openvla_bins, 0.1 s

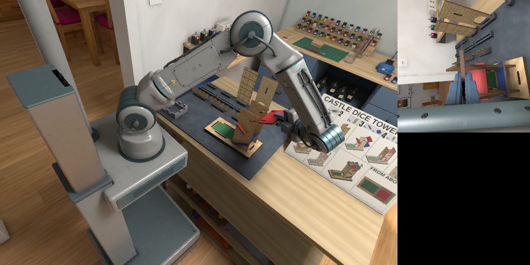R 295 -58 820, -27 -33 90, 29 87 40, 5. Base. Camera 754, 9 -70 -71

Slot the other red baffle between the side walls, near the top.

126 127 130 128 128 128 0 128 128 128
